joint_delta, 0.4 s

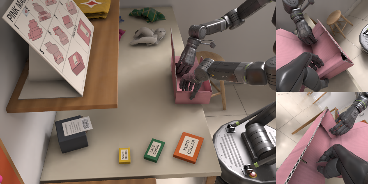R joints 26 28 -38 95 51 -58 -51, 483 -105 818, 35 -6 -93, 22 98 2, 0, tips 14 37 124, 21 50 123, 5 50 124, -12 50 121, -27 50 109. L joints 81 35 -109 86 100 -35 -51, 491 103 850, 22 11 -97, -1 99 11, 41, tips 15 -22 124, 21 -78 125, 4 -79 125, -12 -77 122, -28 -79 109. Torso joints 352. Base. Camera 784 1086 1750, -4 -75 -66, -100 7 -2

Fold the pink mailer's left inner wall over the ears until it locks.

R495498494482501505489501t502514495i500498500m500499499r499500499l500500500 L469526502516465566491492t500496500i500505500m500505500r500506500l500506500 B500500500
